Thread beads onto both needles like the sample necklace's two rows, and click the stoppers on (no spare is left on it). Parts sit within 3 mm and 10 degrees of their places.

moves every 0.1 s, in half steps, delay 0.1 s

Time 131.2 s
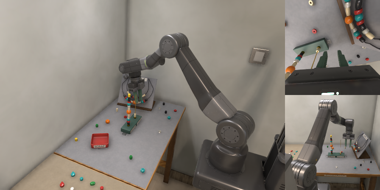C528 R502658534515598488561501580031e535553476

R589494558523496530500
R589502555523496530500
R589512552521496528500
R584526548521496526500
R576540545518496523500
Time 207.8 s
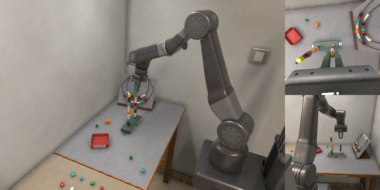C528 R495634516484598507541500591013e554527451

hold
hold
hold
R501498496
hold
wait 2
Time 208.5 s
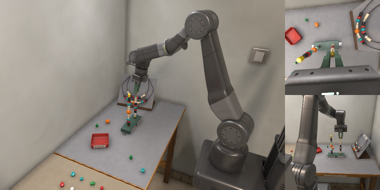C528 R495634516484598507541500591013e554526451

R501504498
R501508498
R501510498
R501510498
R501510498
R501510498
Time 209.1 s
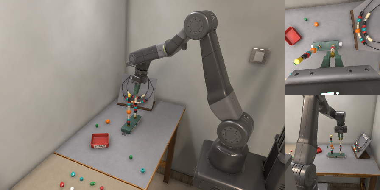C528 R495636516484598507541500591013e553527452

R501506498
R501502498
hold
hold
R501502498
R501508498
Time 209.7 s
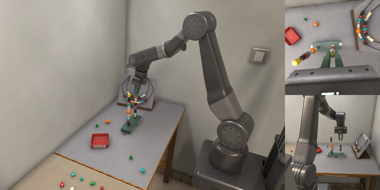C528 R495638516484598507541500591013e552528452

R501512498
R501514498
R501518498
R501522498
hold
